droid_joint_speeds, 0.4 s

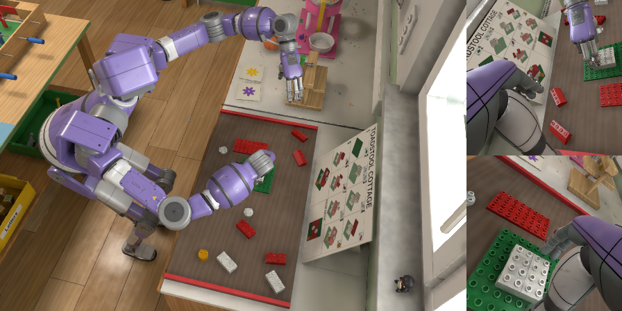R joints 106 24 -68 79 92 -71 -37, 568 8 57, -1 -1 -100, 8 100 -1, 77, tips 15 0 124, 24 92 125, 6 93 125, -10 41 62. L joints 126 54 -69 72 108 -83 -39, 599 278 220, 0 0 -100, -50 86 0, 96, tips 15 12 123, 21 -106 124, 4 -106 125, -13 -107 122. Torso joints 293. Base. Camera 664 -801 1290, -13 56 -81, 97 24 0

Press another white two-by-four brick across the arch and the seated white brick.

[0.04, 0.46, -0.05, 0.56, -0.27, 0.19, 0.89, 0.21, 0.000, 0.000, 0.000, 0.000, 0.000, 0.000, 0.000, 0.000, 0.000, 0.000, 0.000, 0.004, 0.01, 0.00, 0.00, 0.00, 0.00, -0.01, 0.00, 0.00, 0.000, 0.000, 0.000, 0.000, 0.000, 0.000, 0.000, 0.000, 0.000, 0.000, 0.000, 0.000, -0.003, 0.000, 0.000, 0.000]
